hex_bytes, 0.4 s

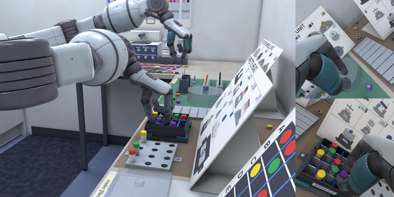R 37 348 890, 6 100 -2, 95 -6 -29, 10, tips 21 36 153, 23 80 155, 9 54 86. L 135 206 1244, -1 100 0, -87 -1 49, 1, tips 21 -42 153, 24 -73 155, 9 -55 93. Camera 407, 0 30 95, 100 0 0

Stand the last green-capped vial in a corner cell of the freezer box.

80080975A800800800E9B8008008008008008007F480183D800800800800800800FE9800800800800800800800800800
